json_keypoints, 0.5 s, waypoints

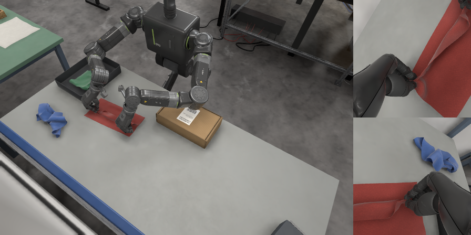R 582 -110 867, -11 6 -99, 86 -50 -13, 0, tips 16 41 124, 25 51 126, 4 50 126, -13 48 122, -28 51 109. L 570 117 879, -27 10 -96, -90 33 29, 0, tips 14 -46 123, 23 -51 126, 3 -44 124, -13 -47 122, -28 -49 110. Base. Camera 1019 671 1883, -51 -31 -80, -55 83 3
{"right": {"points": [595.8, -117.3, 986.2, 573.5, -105.3, 868.5, 590.6, -115.2, 865.9], "thumb": [16.4, 40.5, 124.3], "index": [24.7, 51.1, 126.0], "middle": [3.7, 50.0, 125.7], "ring": [-12.7, 48.2, 121.7], "little": [-27.5, 50.6, 109.1]}, "left": {"points": [602.5, 104.6, 993.7, 561.0, 119.9, 881.7, 579.0, 113.2, 875.9], "thumb": [13.6, -46.3, 123.1], "index": [22.9, -51.4, 126.0], "middle": [3.1, -44.0, 124.1], "ring": [-12.9, -47.4, 122.0], "little": [-27.9, -48.6, 109.5]}, "base": [0.0, 0.0, 0.000]}

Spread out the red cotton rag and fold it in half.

{"right": {"points": [596.9, -118.5, 985.4, 567.3, -102.5, 867.5, 611.3, -126.8, 863.9], "thumb": [15.2, 24.4, 124.4], "index": [21.0, 69.2, 125.1], "middle": [4.1, 68.6, 124.8], "ring": [-12.1, 68.5, 121.7], "little": [-27.5, 71.4, 109.2]}, "left": {"points": [602.5, 104.7, 993.7, 561.0, 119.9, 881.8, 578.9, 113.2, 876.0], "thumb": [19.0, -74.5, 107.8], "index": [18.6, -31.4, 116.7], "middle": [5.2, -37.3, 120.3], "ring": [-12.8, -47.4, 122.0]}}
